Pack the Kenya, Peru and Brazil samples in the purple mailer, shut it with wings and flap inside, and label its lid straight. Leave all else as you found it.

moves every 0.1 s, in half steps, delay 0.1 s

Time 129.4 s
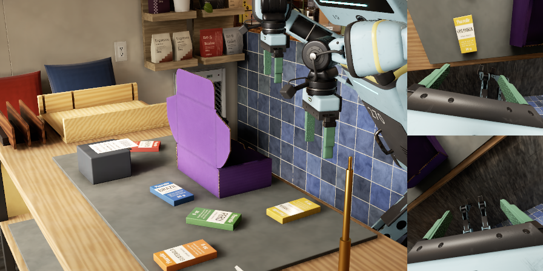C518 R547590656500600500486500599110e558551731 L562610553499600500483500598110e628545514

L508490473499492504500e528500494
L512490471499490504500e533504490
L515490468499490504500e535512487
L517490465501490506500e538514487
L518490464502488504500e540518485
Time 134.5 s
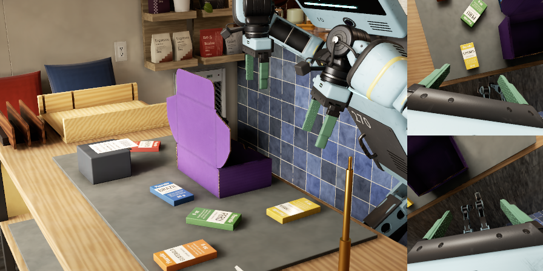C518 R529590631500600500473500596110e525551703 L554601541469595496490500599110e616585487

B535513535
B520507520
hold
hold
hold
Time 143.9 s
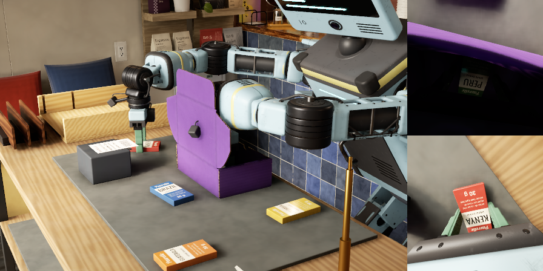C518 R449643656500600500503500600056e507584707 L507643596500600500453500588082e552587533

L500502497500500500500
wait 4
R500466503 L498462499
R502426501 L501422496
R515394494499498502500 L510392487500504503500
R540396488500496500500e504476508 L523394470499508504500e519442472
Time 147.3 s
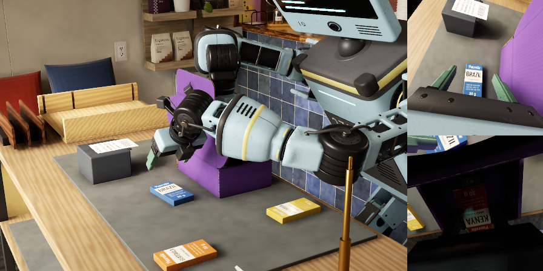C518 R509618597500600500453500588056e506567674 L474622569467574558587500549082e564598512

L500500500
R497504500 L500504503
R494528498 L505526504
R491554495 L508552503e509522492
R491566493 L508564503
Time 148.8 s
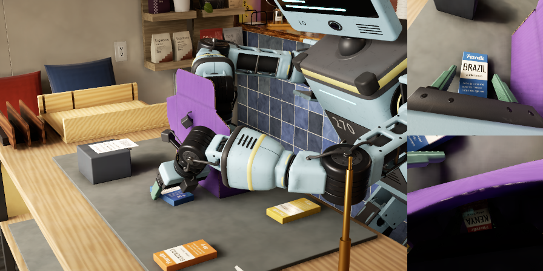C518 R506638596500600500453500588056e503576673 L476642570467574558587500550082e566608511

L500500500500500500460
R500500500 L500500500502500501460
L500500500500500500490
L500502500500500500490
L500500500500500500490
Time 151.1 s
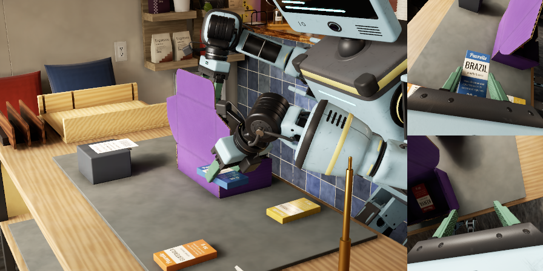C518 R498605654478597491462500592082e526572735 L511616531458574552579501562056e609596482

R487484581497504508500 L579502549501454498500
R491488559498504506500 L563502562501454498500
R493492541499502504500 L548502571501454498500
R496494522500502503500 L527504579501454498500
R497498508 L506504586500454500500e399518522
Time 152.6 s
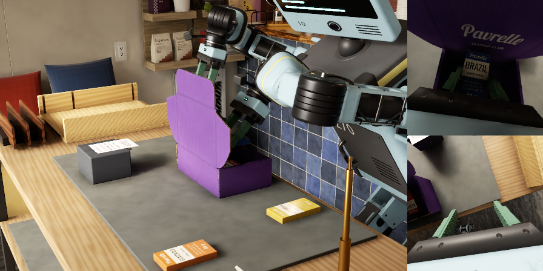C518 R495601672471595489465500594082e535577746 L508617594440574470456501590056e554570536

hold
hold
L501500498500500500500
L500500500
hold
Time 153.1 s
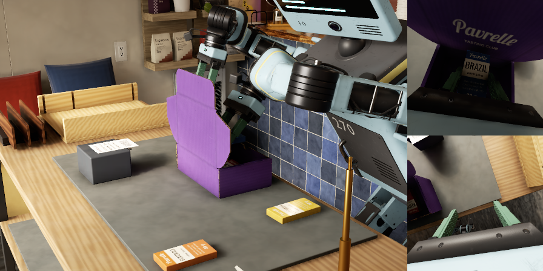C518 R495601672471595489465500594082e535577746 L507617596441574469453500588056e554569537

hold
L496526499
L492560497
L492574497
L496568499e492534504
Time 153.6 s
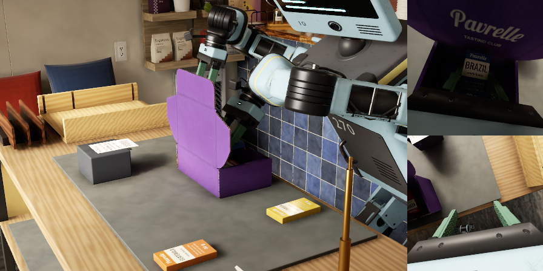C518 R496601672471595489465500594082e535577746 L506625596441574468453500588056e552575537

L500546500e495520503
L502524501500500500526e498510503
hold
hold
L500500500
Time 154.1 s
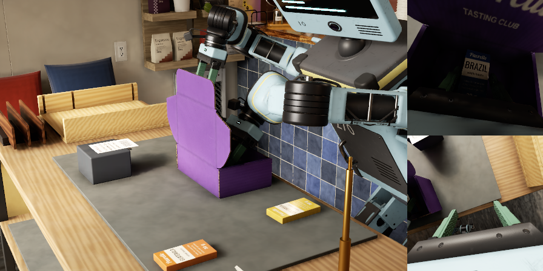C518 R496601672471595489465500594082e535577746 L505634596441574468453500588080e551578538

hold
hold
R494494488498520493468 L501458498
R489486476495542483500 L501414496501502498468
R488482467494554478500 L509392482507514495500e530442455
R487482465493558477500 L521392463511528489500
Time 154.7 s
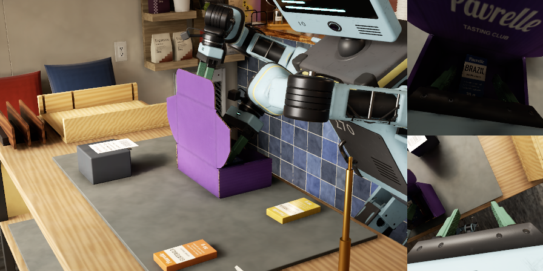C518 R494599669477597492484504599057e529573740 L506622595441575470455500589074e554570533

R488482463493560477500e467466454 L533398445516542482500
R487482462494560475500 L540406432520552478500
R487480462493560477500 L543412429523556477500
R487482462493560477500 L540416427524556476500
R487480462493560477500 L526432424523552477500
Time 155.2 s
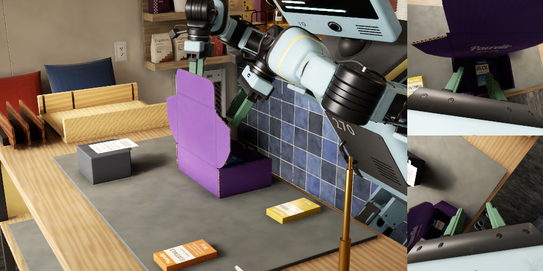C518 R491594659496600494541508591050e521566728 L515596579451587508495488599050e575569504

R487480462493560477500e482476461 L509454421519546479500
R485482460493560477500 L489484417515538484500
R484482459493560477500 L473502421511530489500
R482486461493558477500 L470512428510524490500
R481488460493558477500 L471512439507520491500
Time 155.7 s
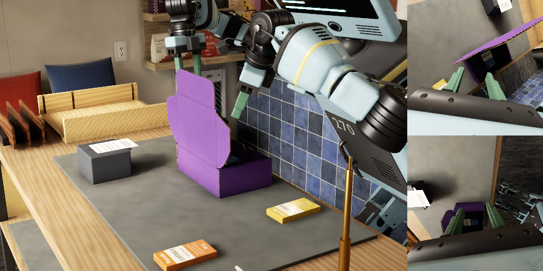C518 R487589648513598485584498555050e517562718 L514589558473589536527472592050e582577495

R476492453493560477500 L483510464504512495500
R469494445493560477500e487488462 L494504488
R461502439493560477500
R455508437493560479500
R454512439493554479500
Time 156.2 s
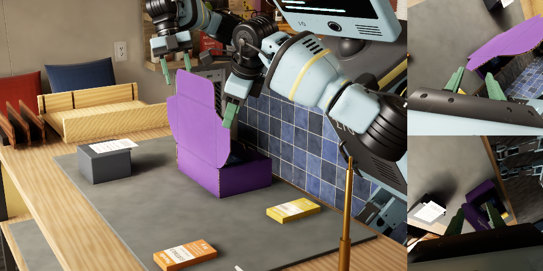C518 R477588632522592467597477498050e512560707 L511590551478589540533468589050e582579495

R460512448494546482500
R476508469496528489500
hold
hold
L500500500
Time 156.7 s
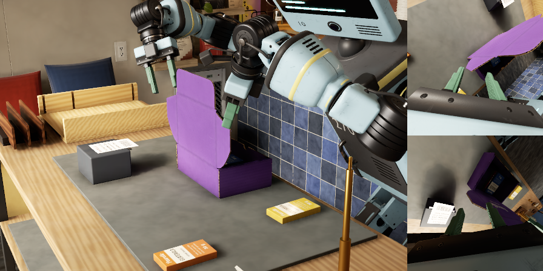C518 R472590625522589460592467478050e510562702 L511590551478589540533468589050e582579495

hold
hold
R511524489 L496524512e497504500
R523546477e496508505 L491550524e497516500
R523558474e497516508 L489560527
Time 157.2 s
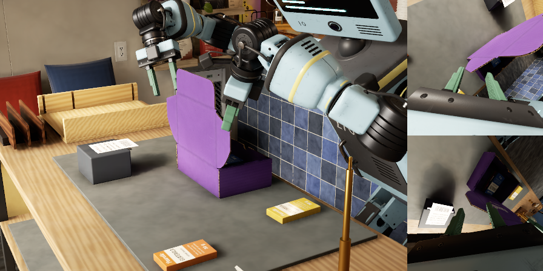C518 R474594622522589460592468478050e510563703 L510595554478589540533468589050e582580495

R517556475 L487556526
R513554477 L486552524
R512546479500500500476 L488546521500500500476
R509528489500504500500 L496528512500496500500
R505510497499510502500 L501510506500490500500
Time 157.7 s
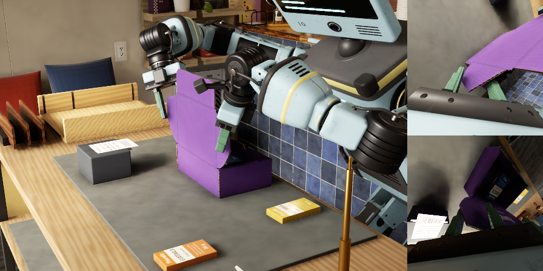C518 R478607617521589460592468477033e509567703 L507608559478589540532468589036e579586496

R508500503498518503500 L505500504498482503500
R512498504498526506495 L509498507496474505496
R515498504497534510496 L511500509494466508500
R516498502499538512496 L511500511491462508495
R518498499499542512500 L509500515491458508500e500476503
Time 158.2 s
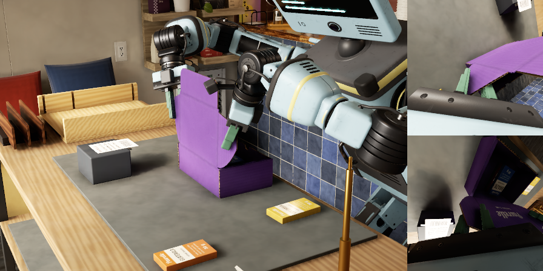C518 R480607618504589455585474455020e512565712 L510608561464589528509474596020e582584495

R517500498500544513495 L508500516491454505495e490466510
R518500496501548511500e510490513 L506500518490452503500e480468520
R518500494502552507496e501496498 L506500518492448501496
R517500491502560504497e496494486 L501500518494440501500
R516500490502564504500e489494471 L499500517497436500500
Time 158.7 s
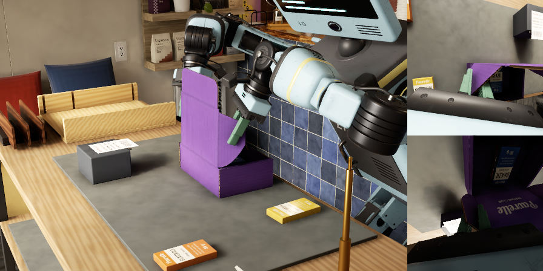C518 R485607617476589462557481420014e515561713 L511608565455589501465482592014e576576501

R513500487502566501500e485494460 L496500518500434500500
R511500486500566500500e488482450 L495500516500434500500
R510500485498560499500e492476448 L493500515500440500500
R508500486498552499500e495474451 L494500513500448500500e470476548
R505500491500536500500e495486461 L495500509501464498500e484472533
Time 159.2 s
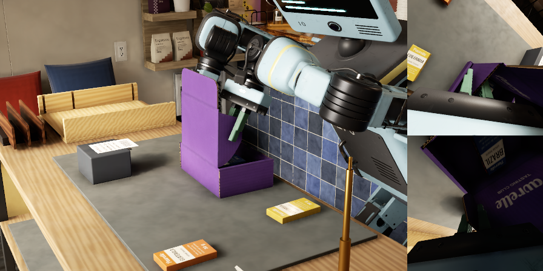C518 R488607614459589481506481402013e512557702 L510608569461589476421482559013e566569514

R502500494500518500537e494500478 L496500505503480500537e495478516
R500500500503488500500 L500500500503502502500
R497498508504458501500 L505498494505520504500
R498488516506434502500 L513488490509534505500
R500478523508420503500 L518476486512542504500
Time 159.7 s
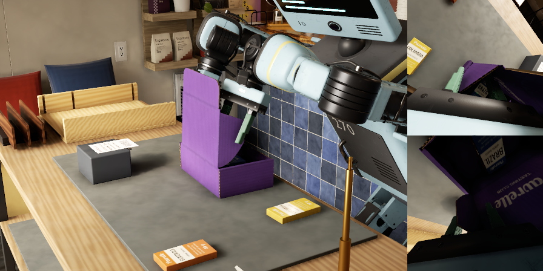C518 R488606615462589475526484405050e512560706 L511607569458589482425478562050e569568510

R502458530508418506500 L528460484510542503500
R503442535505424507500 L532442482512538501500e554490454
R501428541501436506500 L536428480513528500500e552482462
R496424540495448506500 L536426477518516496500
R485442526478448508500 L524448479533496488500
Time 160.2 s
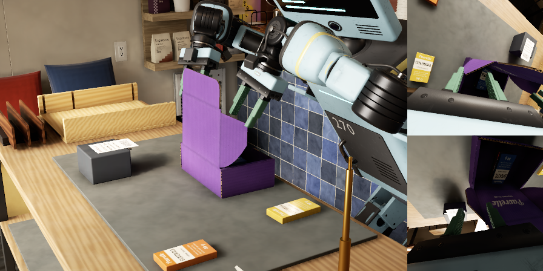C518 R488590624478588457579490439050e517564720 L519591564455589506446468578050e583567498

R474466510463444509500 L508472481552476480500
R466484504454444510500e511556541 L495490483561468474500
R464486500453444511500 L494492482564468474500
R471484495453442511500 L495490481563468475500
R479484488451442510500 L492488481563468475500
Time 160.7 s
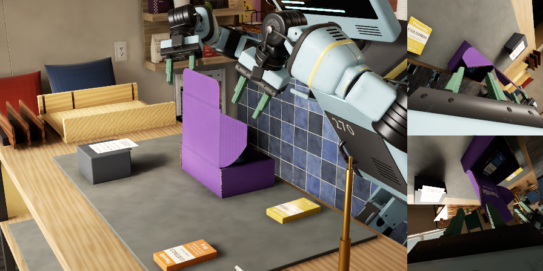C518 R480583625508558419599485499050e518578728 L520586558468582548419450532050e590577491

R489486479451442510500 L487490485563468475500
R499490469453442511500 L485488490563466475500e530536481
R506490464456448511500 L481488498563466475500
R509492469463456509500 L478488506563468475500
R506496482476474504500 L475488513563468475500
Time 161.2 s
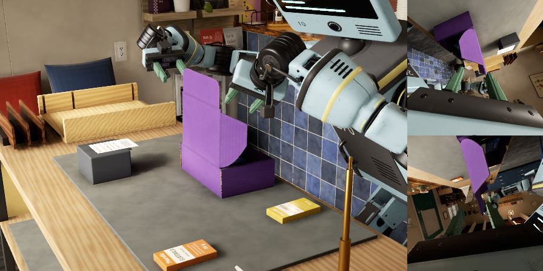C518 R480580618544527414589503546050e510590716 L514583557464552578408468479050e597587486

R503500492492490501500 L472488516560468476500
L475488516556472478500
R500500500 L480490512548476481500
L487496507529486489500
hold
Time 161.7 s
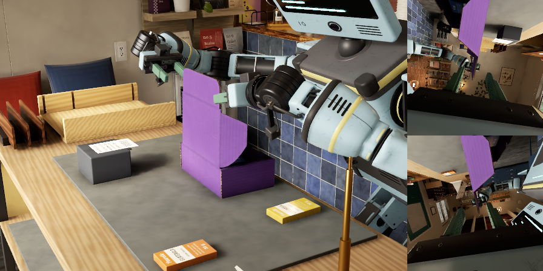C518 R480580617545526415588503547050e509591714 L509581560454526585412497453050e600596485

hold
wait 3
L502500501
hold
hold
hold
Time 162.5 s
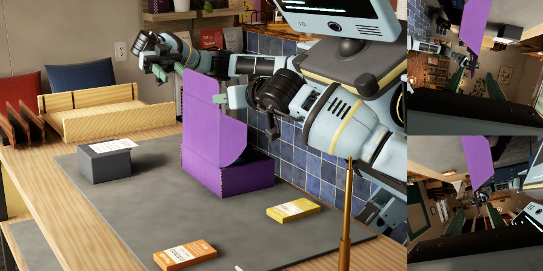C518 R480580618545526415588503547050e509591714 L509581561454526585412497453050e600596485

R519498472500502500500 L485498529500502500500
R539496444500504500500 L471498553500504500500e455490518
R542498434e494494485 L468500564
R533500442500502500460e492492481 L471500553500500500460
R521498463500502500460 L482500532500500500460
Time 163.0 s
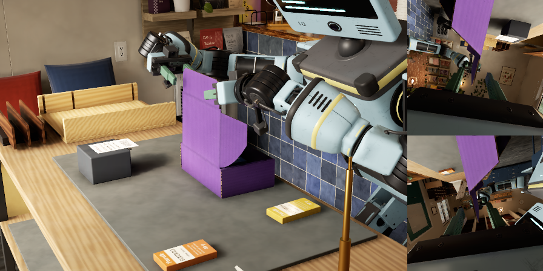C518 R488579604543526414589503546041e508590711 L503581574456526586411497455036e590594489

R507500488500500500460 L494500511500500500460
R500500500500500500466 L500500503500500500471
R500500500 L500500500
hold
R500500500498500503500 L500500500500498503500
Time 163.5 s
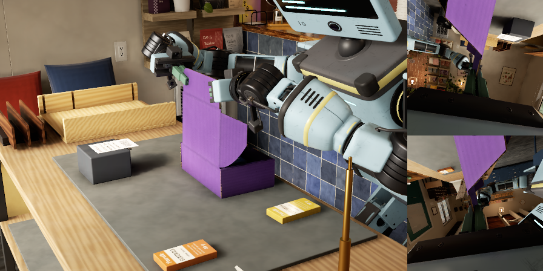C518 R488579604543526414589503545002e507590710 L502581574456526586411497455002e589594490

R503502500493498512500 L503502500494498513500
R506504502486498527500 L504506501486500527500
R515510507472500555500 L511510506472500555500
R523516510459498578500 L520516510461500579500
R526524513453498593500e529548553 L523524510453500593500e539520482
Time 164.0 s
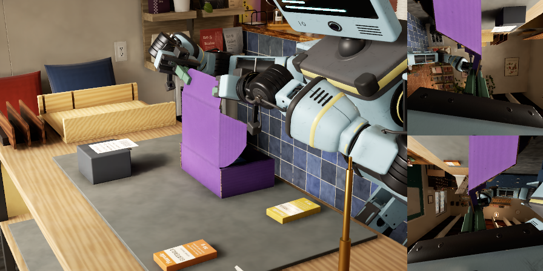C518 R491580605533524409580544540002e510595717 L505581576446523581420456459002e593595488

R524530511449498597500e533558549 L520532510451500599500e541524484
R519534508450496596500e531568535 L514536508450500596500
R513536506458496586500 L509536505456500585500
R506522502482498539500 L502522501480500538500
R498502499510498480500 L494504498509500479500
